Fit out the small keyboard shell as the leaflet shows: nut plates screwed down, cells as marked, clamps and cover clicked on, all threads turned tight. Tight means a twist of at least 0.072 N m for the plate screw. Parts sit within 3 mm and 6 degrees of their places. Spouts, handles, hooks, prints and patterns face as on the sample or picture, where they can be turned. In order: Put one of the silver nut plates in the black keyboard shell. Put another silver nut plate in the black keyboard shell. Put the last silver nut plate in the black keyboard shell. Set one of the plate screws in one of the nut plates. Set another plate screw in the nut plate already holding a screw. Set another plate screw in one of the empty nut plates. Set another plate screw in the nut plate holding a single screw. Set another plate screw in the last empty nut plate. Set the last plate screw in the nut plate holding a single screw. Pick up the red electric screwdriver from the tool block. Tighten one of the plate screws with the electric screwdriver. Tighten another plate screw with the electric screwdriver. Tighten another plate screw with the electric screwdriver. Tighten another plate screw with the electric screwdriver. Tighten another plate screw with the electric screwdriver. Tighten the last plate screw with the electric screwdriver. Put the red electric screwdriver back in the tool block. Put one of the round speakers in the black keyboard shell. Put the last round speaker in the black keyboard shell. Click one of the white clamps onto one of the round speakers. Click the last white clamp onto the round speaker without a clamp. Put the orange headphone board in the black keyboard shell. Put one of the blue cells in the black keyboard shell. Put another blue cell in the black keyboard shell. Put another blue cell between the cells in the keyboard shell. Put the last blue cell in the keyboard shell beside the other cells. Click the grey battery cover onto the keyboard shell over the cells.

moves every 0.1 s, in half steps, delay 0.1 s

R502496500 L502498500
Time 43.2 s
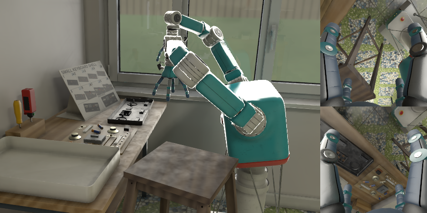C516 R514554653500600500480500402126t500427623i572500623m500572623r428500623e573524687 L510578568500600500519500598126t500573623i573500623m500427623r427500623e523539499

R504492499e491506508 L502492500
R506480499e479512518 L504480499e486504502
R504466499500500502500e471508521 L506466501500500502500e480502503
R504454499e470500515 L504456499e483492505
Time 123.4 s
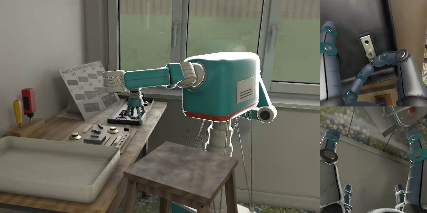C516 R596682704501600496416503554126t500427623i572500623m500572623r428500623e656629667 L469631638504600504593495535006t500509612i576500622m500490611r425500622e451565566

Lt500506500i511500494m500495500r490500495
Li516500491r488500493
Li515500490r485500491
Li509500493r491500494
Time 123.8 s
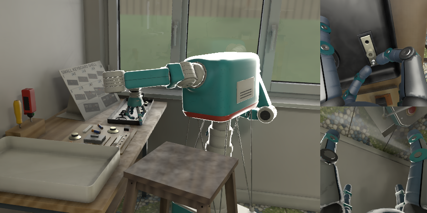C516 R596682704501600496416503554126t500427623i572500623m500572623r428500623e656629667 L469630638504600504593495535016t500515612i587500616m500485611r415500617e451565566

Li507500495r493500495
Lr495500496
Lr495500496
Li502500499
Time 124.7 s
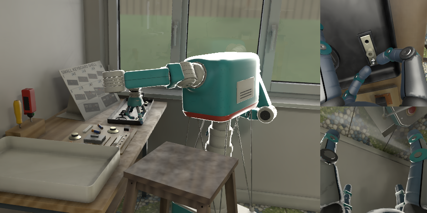C516 R596682704501600496416503554126t500427623i572500623m500572623r428500623e656629667 L469629638504600504593495535017t500515612i595500610m500485611r404500608e451565567

L496460454495478505500
L492476428497466505500
L489494413498458502500
L488502407498454500500
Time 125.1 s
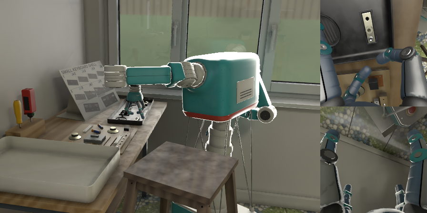C516 R596682704501600496416503554126t500427623i572500623m500572623r428500623e656629667 L467622626500600501585500553017t500515612i595500610m500485611r404500608e456554553

L488502407500452498500
L488502407500454498500
L490502404500454500500
L490502404500454500500
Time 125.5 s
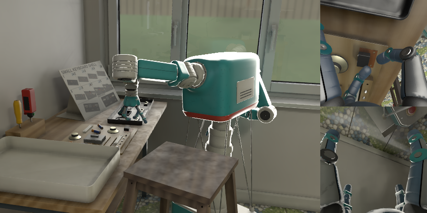C516 R596682704501600496416503554126t500427623i572500623m500572623r428500623e656629667 L465623608500600501565499576017t500515612i595500610m500485611r404500608e466544540

L488502407498454500500
L488500409498454500500
L489500415500458500500e562450481
L491500435500468500500
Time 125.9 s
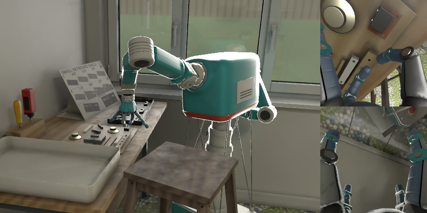C516 R596682704501600496416503554126t500427623i572500623m500572623r428500623e656629667 L462623588500600500534500594017t500515612i595500610m500485611r404500608e482528532

L493500457500478500500
L496500476
hold
L502498500500500500500
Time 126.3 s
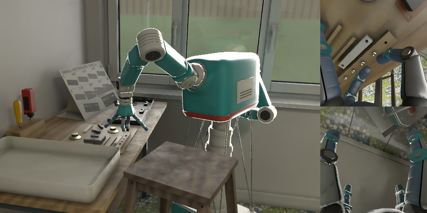C516 R596682704501600496416503554126t500427623i572500623m500572623r428500623e656629667 L461624577500600500518500598017t500515612i595500610m500485611r404500608e489523530

hold
L500500500
L500512500
L502524502
L502526502
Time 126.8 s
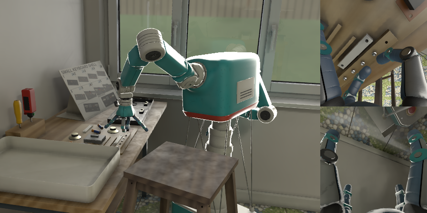C516 R596682704501600496416503554126t500427623i572500623m500572623r428500623e656629667 L461625577500600500518500598017t500515612i595500610m500485611r404500608e488524530

L500524500
L500520500
L500514500
hold
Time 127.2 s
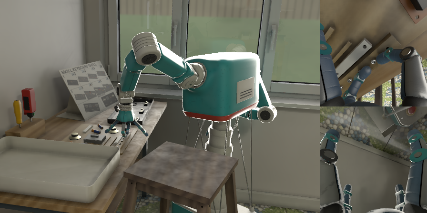C516 R596682704501600496416503554126t500427623i572500623m500572623r428500623e656629667 L461631578500600500518500598017t500515612i595500610m500485611r404500608e484527531

hold
Lt500496500m500503501
Lt500495500m500504501
Lt500495500m500504501
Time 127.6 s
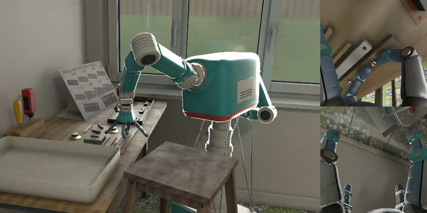C516 R596682704501600496416503554126t500427623i572500623m500572623r428500623e656629667 L461631578500600500518500598013t500513611i595500610m500487611r404500608e484527531

Lt500495500m500504500
Lt500495500m500505500
Lt500497500m500505500
Lt500499499i501500499m500502499
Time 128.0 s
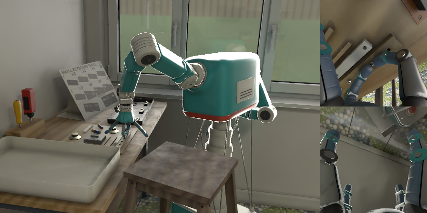C516 R596682704501600496416503554126t500427623i572500623m500572623r428500623e656629667 L461631577499600500518500598005t500508612i595500610m500490611r404500608e484527531

L500502500500500498500t500497496i500500499m500505495r503500502
Li498500501r505500504
Lt500495497i498500501m500506496
Li499500501m500505498r503500503
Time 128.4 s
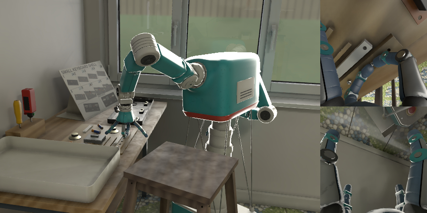C516 R596682704501600496416503554126t500427623i572500623m500572623r428500623e656629667 L461631577500600500517500598004t500508611i592500612m500491610r406500610e483528531

Lr504500503
Lt500496498m500506497r505500504
hold
L502496500
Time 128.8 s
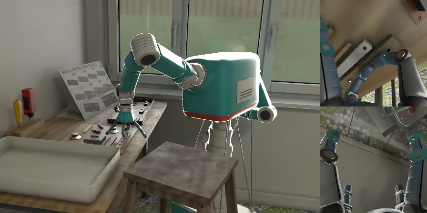C516 R596682704501600496416503554126t500427623i572500623m500572623r428500623e656629667 L461631578500600500517500598004t500507610i590500614m500490611r411500614e484527531

L502488500
L500484500
L500478500t500496497i499500501m500508495r501500500
L500468500
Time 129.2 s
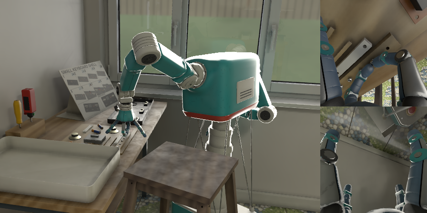C516 R596682704501600496416503554126t500427623i572500623m500572623r428500623e656629667 L461629578500600500518500598004t500507611i591500613m500490611r413500616e485526531

L500458502t500494496i497500502m500509494r503500502
L501446520500506500500i497500502m500510493r505500503
L505440542500512500500
L508458568500520500500t500493494i496500503m500512491r505500503
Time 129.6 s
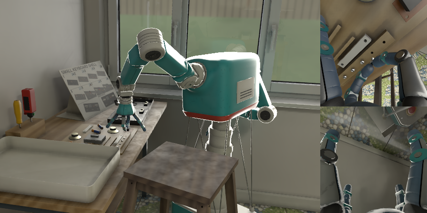C516 R596682704501600496416503554126t500427623i572500623m500572623r428500623e656629667 L462619581500600500520500598004t500507612i588500615m500491611r417500618e489522530

L511484587500526500500i495500503m500511492r505500503
L512498595500530500500
L513498597500530500500
L513496597502528500500i497500502
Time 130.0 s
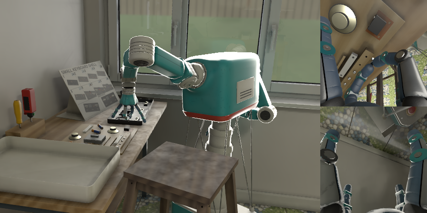C516 R596682704501600496416503554126t500427623i572500623m500572623r428500623e656629667 L464616596500600500537500593004t500507612i583500618m500491611r422500621e478531533

L511498598502528500500i496500502
L512498595500530500500e423576582
L513498597500530500500e431568595
L515502597500530500500i498500501e442560601
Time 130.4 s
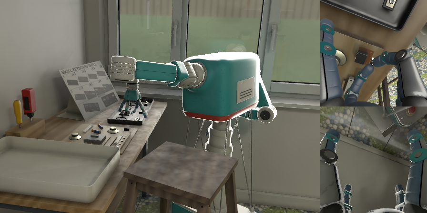C516 R596682704501600496416503554126t500427623i572500623m500572623r428500623e656628667 L466616617500600500556500583004t500507612i579500621m500491611r423500621e460549547

L514510593500530502500
L513520585502528502500
L511528573502526500500
L507530554500520500500
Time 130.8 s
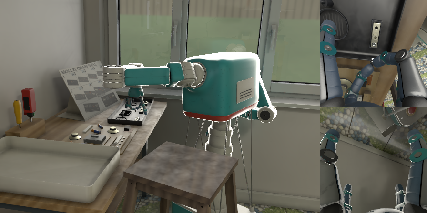C516 R596682704501600496416503554126t500427623i572500623m500572623r428500623e656629667 L469619640500600500574500567004t500508612i577500621m500491611r423500621e449564573

L506524534500514500500
L502514514
hold
hold
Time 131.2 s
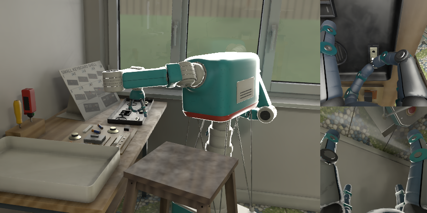C516 R596682704501600496416503554126t500427623i572500623m500572623r428500623e656629667 L470624646500600500580500560004t500507612i577500621m500491611r423500621e448567578

hold
L502504500501500494500
L502510500502500489500
L500514500502500489500
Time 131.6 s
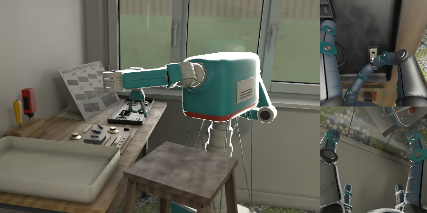C516 R596682704501600496416503554126t500427623i572500623m500572623r428500623e656629667 L470625646503600500580497560004t500508612i577500621m500491611r423500621e449567577

L500516500503500491500
L502516500
L500514500
L500510500
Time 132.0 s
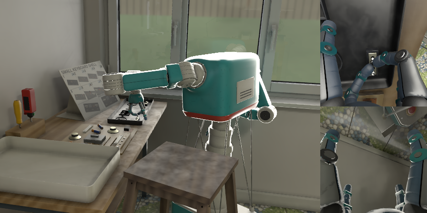C516 R596682704501600496416503554126t500427623i572500623m500572623r428500623e656629667 L470629646508600501580493560004t500507612i577500621m500491611r423500621e449570576

L502508500
L502504500
hold
hold
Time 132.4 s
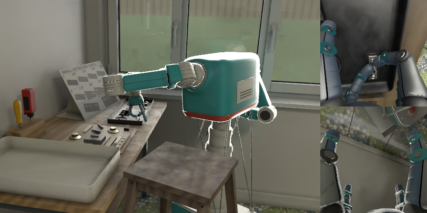C516 R596682704501600496416503554126t500427623i572500623m500572623r428500623e656629667 L470631646508600502580493560004t500507612i577500621m500491611r423500621e449571576

Lt500494496m500509494
Lt500498498m500503498
Lt500501500m500499500
Lt500502500m500498500
Lt500504500m500496500
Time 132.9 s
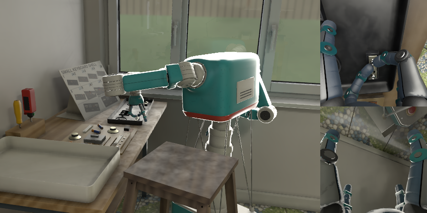C516 R596682704501600496416503554126t500427623i572500623m500572623r428500623e656629667 L470631646508600502580493560004t500508611i577500621m500490611r423500621e449571576

Lt500507500i507500496m500494500r493500496
Li511500493m500496500r489500493
Li511500493r486500491
Li511500492r489500492
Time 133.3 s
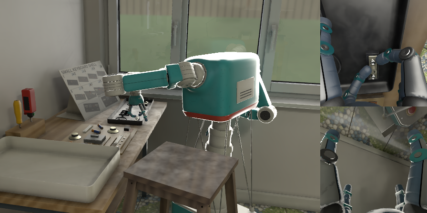C516 R596682704501600496416503554126t500427623i572500623m500572623r428500623e656629667 L470631646508600502580493560016t500515611i584500617m500485611r415500617e449571576

Li509500494r492500493
Li507500495r495500496
Li504500497r496500497
Li502500498
hold
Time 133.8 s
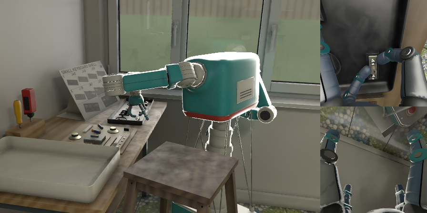C516 R596682704501600496416503554126t500427623i572500623m500572623r428500623e656629667 L470631646508600502580493560017t500515611i596500609m500485611r404500609e449571576

hold
L500482500498500502500i502500498
L499466496499500504500i502500498
L499456484500498510500
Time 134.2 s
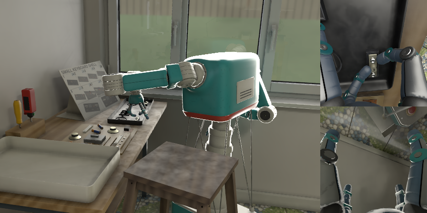C516 R596682704501600496416503554126t500427623i572500623m500572623r428500623e656629667 L470628646507600501580494560017t500515611i594500611m500485611r404500609e449570576

L496456464498496513500
L492470432497492509500
L488490407499486504500
L488500393500484500500
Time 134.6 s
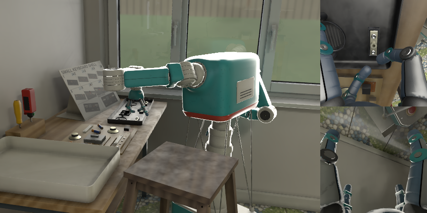C516 R596682704501600496416503554126t500427623i572500623m500572623r428500623e656629667 L468622633500600500576500565017t500515611i593500611m500485611r404500609e452561563

L488502393500486500500i502500498
L486502395500486500500
L486502397500486500500
L486500395500484500500i502500498
